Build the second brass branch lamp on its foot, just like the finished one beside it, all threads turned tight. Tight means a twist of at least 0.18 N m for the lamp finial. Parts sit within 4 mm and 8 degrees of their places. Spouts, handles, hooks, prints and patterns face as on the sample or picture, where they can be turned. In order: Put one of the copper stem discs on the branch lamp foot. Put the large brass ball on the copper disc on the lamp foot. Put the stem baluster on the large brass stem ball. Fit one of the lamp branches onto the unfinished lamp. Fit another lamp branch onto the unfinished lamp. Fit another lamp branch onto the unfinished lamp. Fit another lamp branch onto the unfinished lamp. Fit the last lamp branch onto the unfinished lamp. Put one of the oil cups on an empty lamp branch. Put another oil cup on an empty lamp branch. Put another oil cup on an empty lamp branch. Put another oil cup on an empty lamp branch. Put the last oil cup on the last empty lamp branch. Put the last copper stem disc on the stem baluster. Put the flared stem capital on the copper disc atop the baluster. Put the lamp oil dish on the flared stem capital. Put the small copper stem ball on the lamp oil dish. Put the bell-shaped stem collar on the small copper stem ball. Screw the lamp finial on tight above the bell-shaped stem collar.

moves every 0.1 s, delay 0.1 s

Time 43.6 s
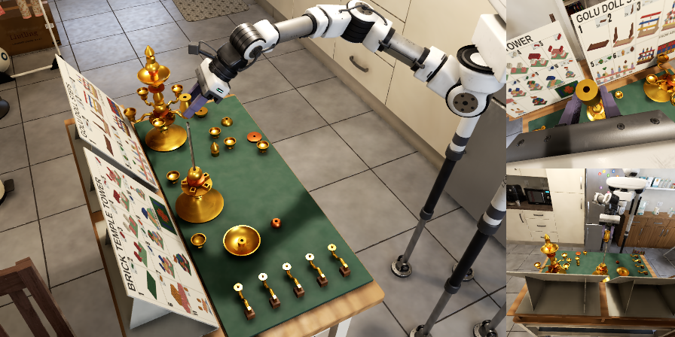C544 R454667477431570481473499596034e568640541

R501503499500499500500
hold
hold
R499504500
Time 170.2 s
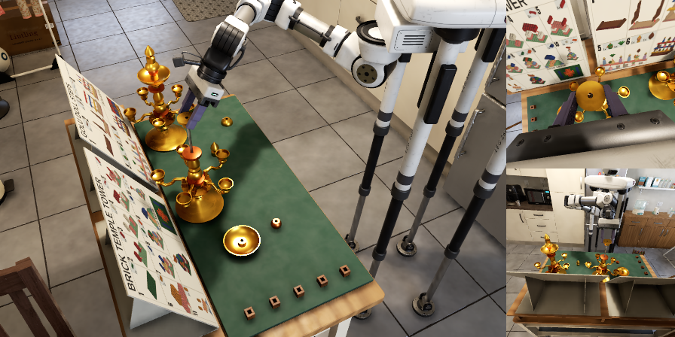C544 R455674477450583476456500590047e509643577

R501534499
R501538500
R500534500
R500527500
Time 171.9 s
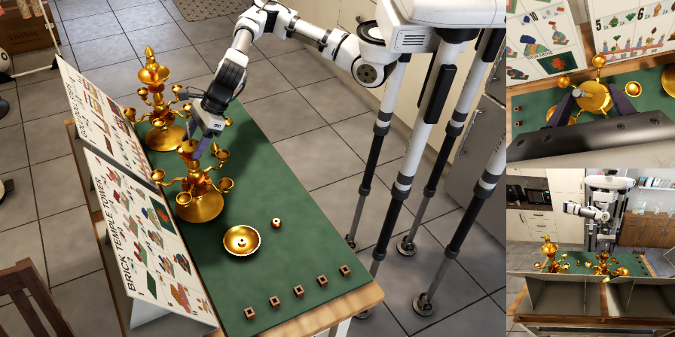C544 R455696477451584476456500590064e507652579

R523480509
R535484512500499500500
R543498512
R547515509500499500500
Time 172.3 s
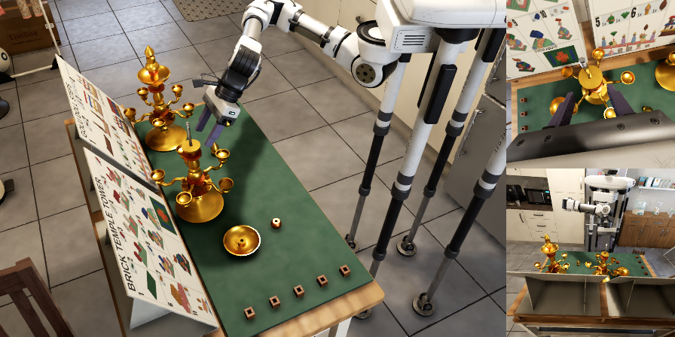C544 R469690482451583475455500590044e513647586

R544527499500498500500
R540533489
R533535477500498499500
R526536470
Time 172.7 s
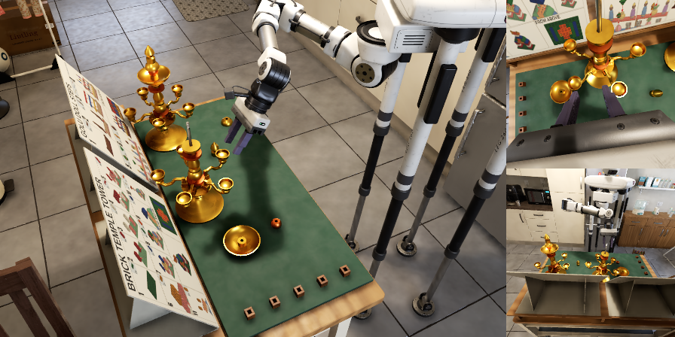C544 R484701479451583474454500589042e513649586

R521538466500498500500
R518538465
R513538465500498500500
R507539464
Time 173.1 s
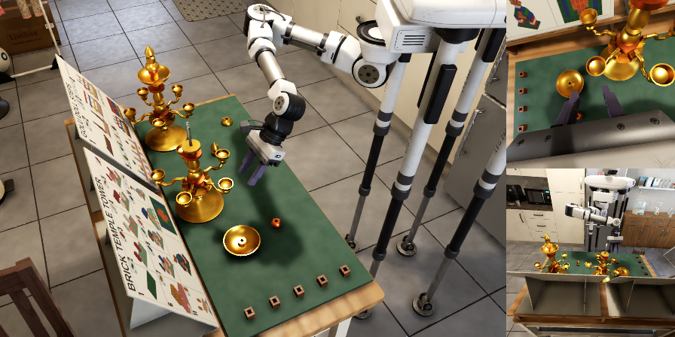C544 R493717465452583473452500587042e503655571

R500539463500499500500
R494537463500498500500
R488535465
R486531469
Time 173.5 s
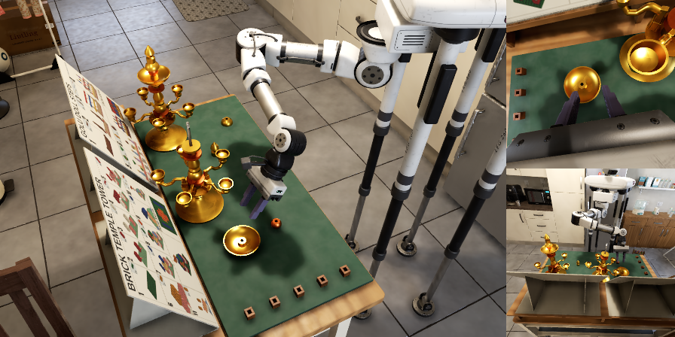C544 R491735447452583472449500586042e496667550

R487523476500499500500
R490515484
R495507492
hold
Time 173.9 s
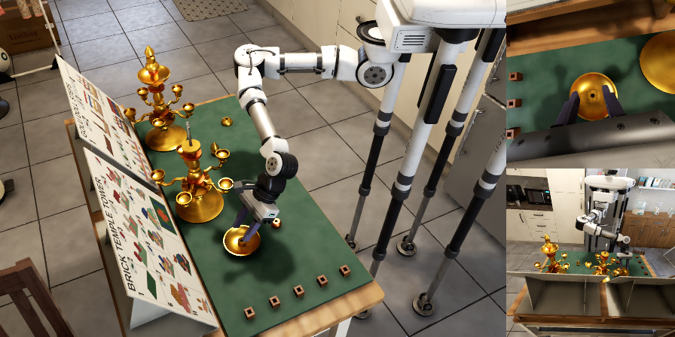C544 R487743440453583472449500586042e495673542

hold
hold
R499505500
R499511500
R500517501
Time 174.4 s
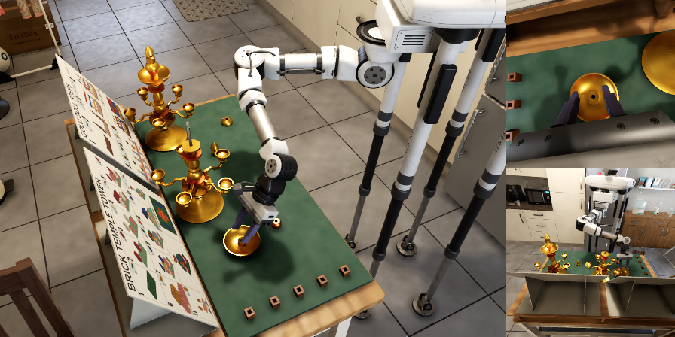C544 R487744440453583472449500586042e495673542

R500518501
R500515500
R500511500500500500460
R500506500500500500460
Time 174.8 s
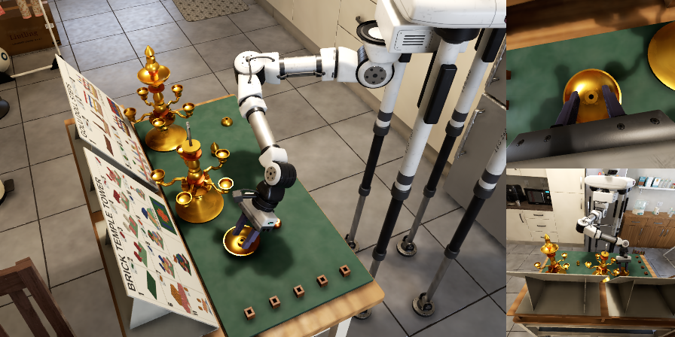C544 R487751440453583472449500586042e495677542

R500502500500500500460
R500501500
R500501500500499500473
hold
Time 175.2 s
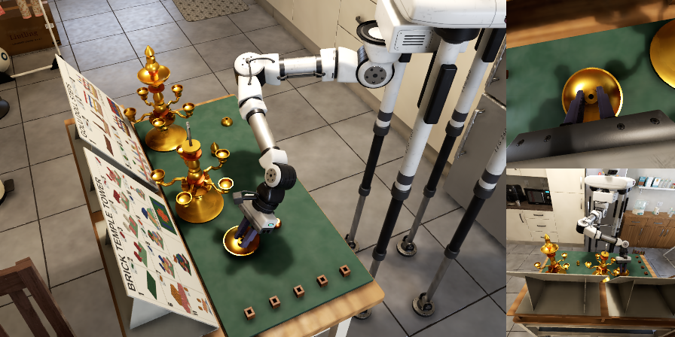C544 R487752440453583472449500586023e495678542

hold
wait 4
R500491500
R499479500e499485503
R497464500500501500500e499476503
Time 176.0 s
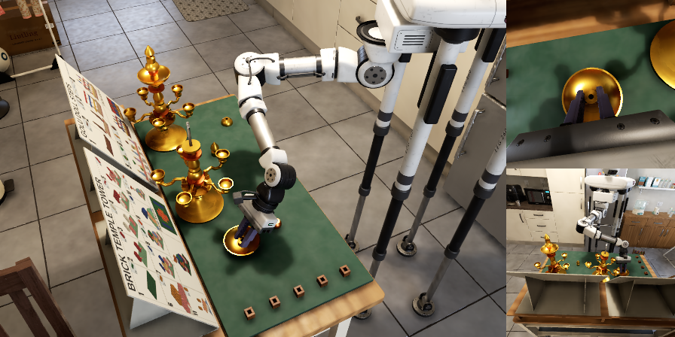C544 R487749440453584471448500585023e495676542

R496454500
R493448499500501500500
R490447499
R489446500500501500500
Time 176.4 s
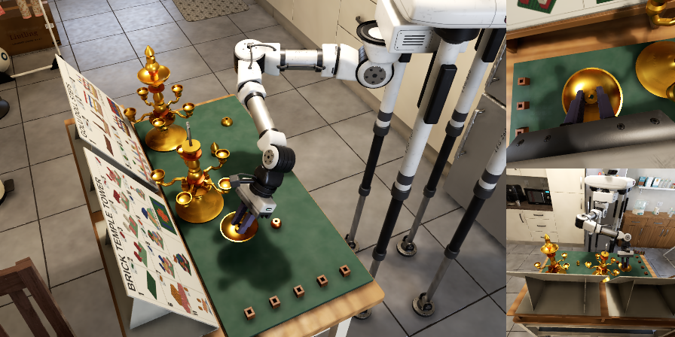C544 R485733440453584472449500586023e495667544

R489446499500502500500
R489446499
R489446499
R488446500500501501500
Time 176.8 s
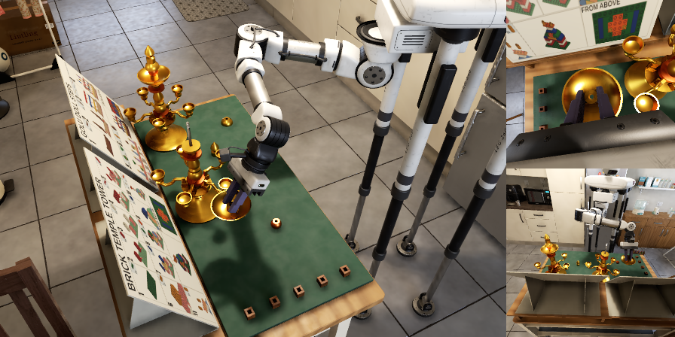C544 R481710439453584473451500587023e497656545

R487447502499502501500
R484450508
R479453514500501500500
R474458522500502500500
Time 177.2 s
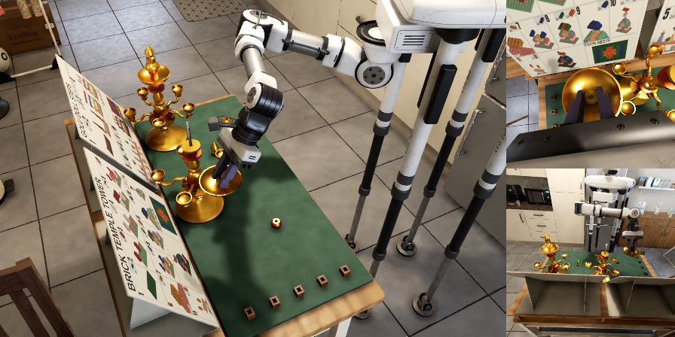C544 R474685442452583473452500588023e500644548

R471464528
R469469533500501500500
R469474536500501500500
R473478540
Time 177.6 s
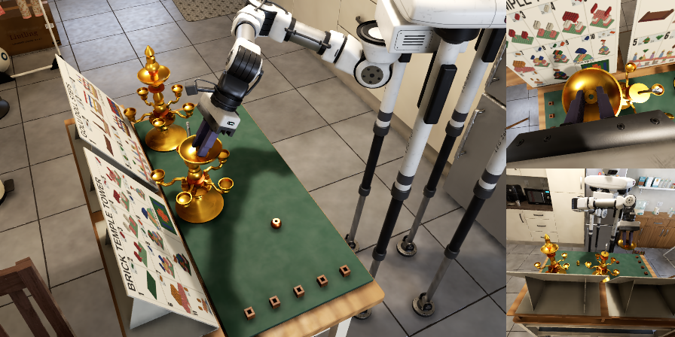C544 R462670454452584474454501589023e503641558

R479482543500502501500
R488490543
R497498538
R501507526
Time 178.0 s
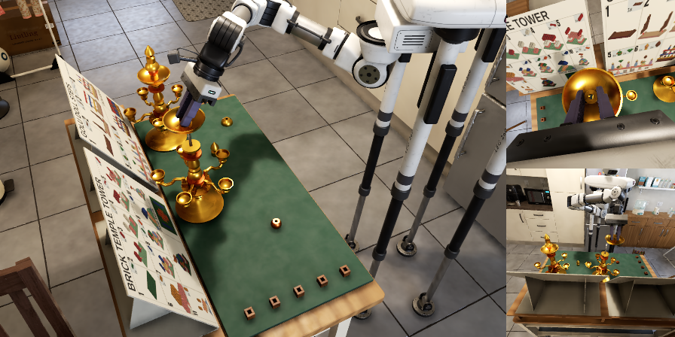C544 R454665470451583475456500590023e506640568

R501512513
R500510504
hold
hold
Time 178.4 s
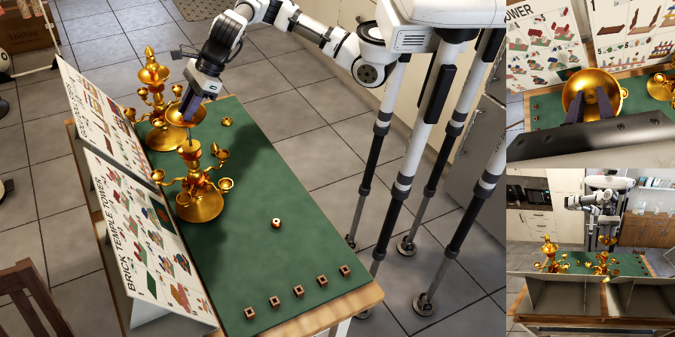C544 R454668477451583475456500590023e508643575

hold
hold
R501503499
R501508499
R501512500
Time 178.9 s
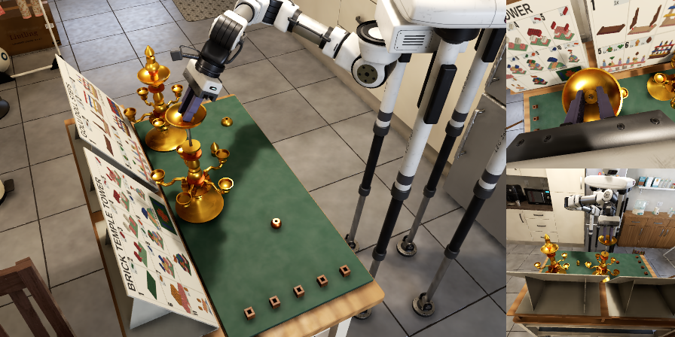C544 R454669477450583476456500590023e508644576

R501514500
R500522500
R500530500
R500533500
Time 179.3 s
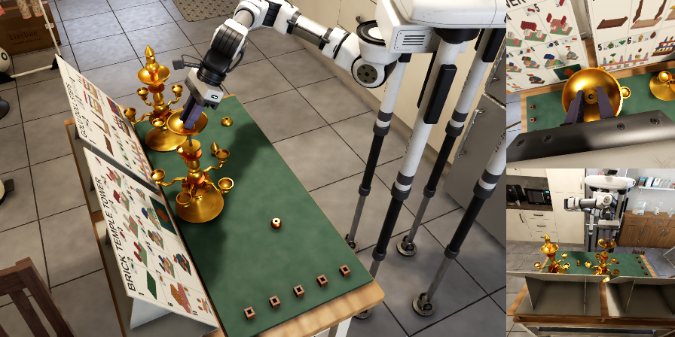C544 R454678477450583476456500590022e507648577

R501529500
R501521500
R501513500
R500506500
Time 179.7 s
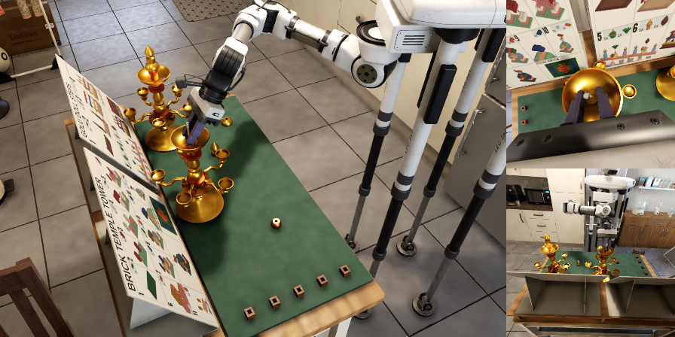C544 R454688477450583476456500590022e507652578

R500502500500500499516
hold
R500500500
hold
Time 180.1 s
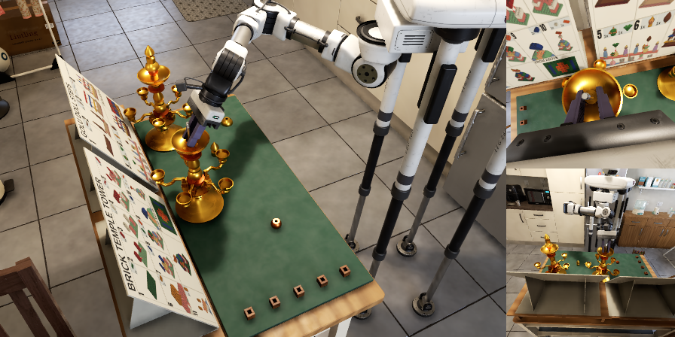C544 R454690477451583476456500590022e507653578

hold
hold
hold
hold
R505492502
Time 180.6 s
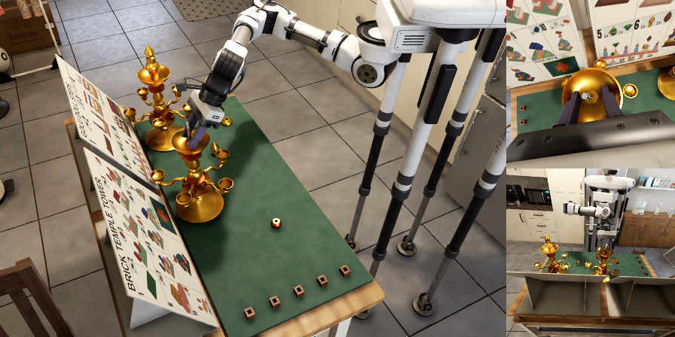C544 R454690477451584476456500590038e507653578

R512483506500500500512
R524478512500501501500
R535481515
R542497513500501500500
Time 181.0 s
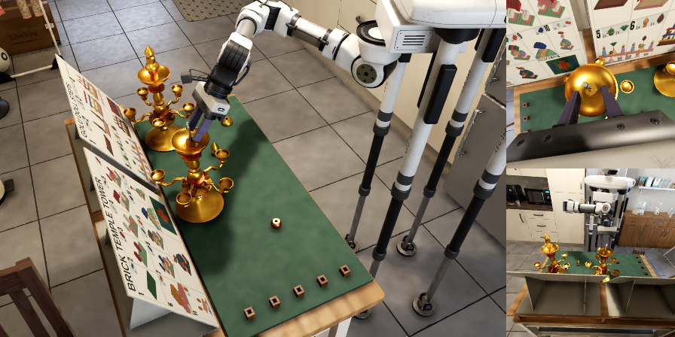C544 R459684479450583476456500590038e509649581

R544516508500501499500
R541531499500502499500
R537539490
R535542485501501500500
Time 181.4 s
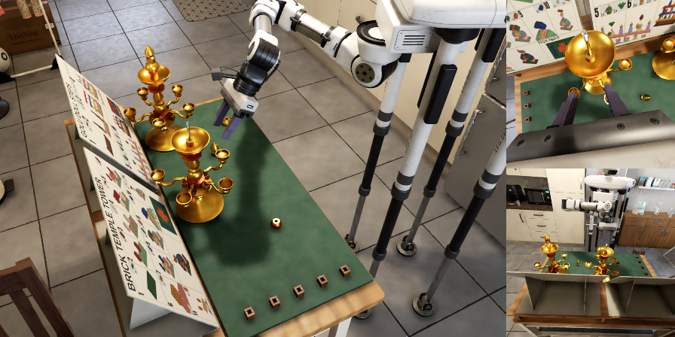C544 R479691482450583477458500591050e512650586

R534543484501501500500e484513480
R533542484500502500500
R533542483
R531543482500501499500
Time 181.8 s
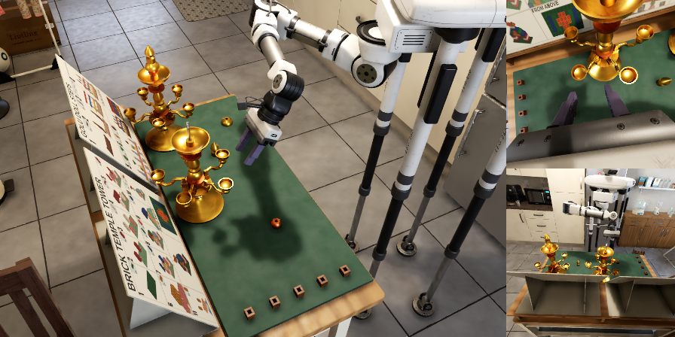C544 R492706476449583478460500592050e507654579

R529543480500501499500
R526544477500502500500
R523544476500502500500
R519542475
